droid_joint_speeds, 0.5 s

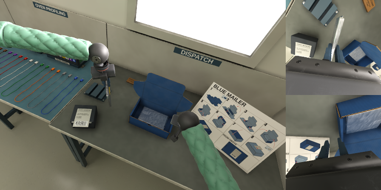R joints 45 43 -61 102 39 -68 42, 840 -212 115, 49 9 -87, -19 98 0, 28. L joints 72 50 -86 108 69 -78 -78, 760 221 203, 15 -4 -99, 67 -73 13, 12. Torso joints 898. Base. Camera 321 -195 808, 61 27 -74, 53 -84 13

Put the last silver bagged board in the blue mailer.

[0.00, 0.00, 0.00, 0.00, 0.00, 0.00, 0.00, 0.74, -0.07, -0.39, 0.05, 0.00, -0.37, -0.14, 1.19, 0.92, 0.002, 0.000, 0.000, 0.000]
